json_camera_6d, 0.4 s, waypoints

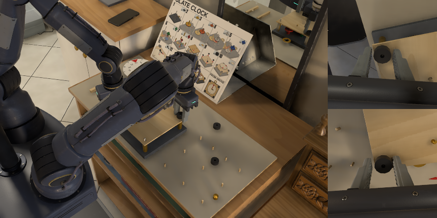R 60 21 1128, -1 70 71, -61 -57 55, 34. L -167 7 1138, -1 70 71, 92 -28 29, 34. Base. Camera 914, 1 -70 -71
{"right": {"position": [0.060, 0.021, 1.128], "rotation": [-0.795, 0.426, -0.432, -0.606, -0.570, 0.554], "gripper": 0.034}, "left": {"position": [-0.167, 0.007, 1.138], "rotation": [-0.402, -0.652, 0.644, 0.916, -0.281, 0.287], "gripper": 0.034}, "base": [0.000, 0.000, 0.000]}

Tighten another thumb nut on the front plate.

{"right": {"position": [0.059, 0.021, 1.129], "rotation": [-0.793, 0.432, -0.430, -0.609, -0.568, 0.553], "gripper": 0.000}, "left": {"position": [-0.167, 0.006, 1.138], "rotation": [-0.410, -0.650, 0.640, 0.912, -0.287, 0.293], "gripper": 0.000}, "base": [0.000, 0.000, 0.000]}
